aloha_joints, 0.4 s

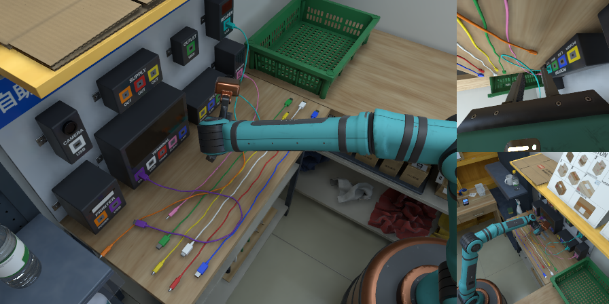R joints -6 20 92 -57 73 105, 868 -95 90, 17 -78 -60, 98 20 1, 34. Camera 551 615 906, 26 -57 -78, -91 -42 0
[-0.104, 0.344, 1.598, -0.991, 1.266, 1.832, 0.31]

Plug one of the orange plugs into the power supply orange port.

[-0.095, 0.355, 1.632, -1.022, 1.215, 1.843, 0.31]
